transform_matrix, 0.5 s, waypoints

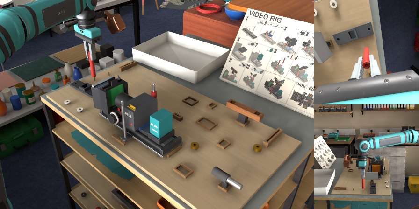R 720 123 126, 0 1 -100, 30 95 1, 17. Base. Camera -151 -637 665, 73 39 -57, 47 -88 -1
matrix: -0.955 0.298 0.002 0.720 0.298 0.955 0.006 0.123 0.000 0.006 -1.000 0.126; gripper: 0.017
base: 0.000 0.000 0.000

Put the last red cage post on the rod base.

matrix: -0.955 0.298 -0.002 0.676 0.298 0.955 0.000 0.066 0.002 -0.001 -1.000 0.204; gripper: 0.000
